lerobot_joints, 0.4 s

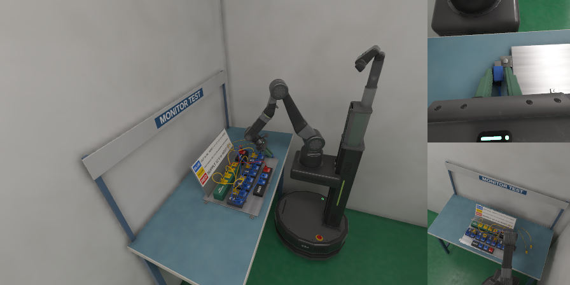R joints -19 39 103 11 78 10, 320 69 22, -65 -3 -76, -5 100 0, 22. Torso joints 389. Base. Camera 39 1271 920, 45 -72 -52, -88 -45 -13
{"j1.pos": -19.4, "j2.pos": 39.4, "j3.pos": 102.6, "j4.pos": 11.3, "j5.pos": 77.8, "j6.pos": 10.3, "grip.pos": 20, "t1.pos": 389.0, "forward.pos": 0.0, "left.pos": 0.0, "turn_left.pos": 0.0}

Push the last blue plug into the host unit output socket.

{"j1.pos": -19.6, "j2.pos": 39.6, "j3.pos": 102.8, "j4.pos": 11.2, "j5.pos": 77.4, "j6.pos": 10.6, "grip.pos": 0, "t1.pos": 388.4, "forward.pos": -0.2, "left.pos": -0.1, "turn_left.pos": 0.0}
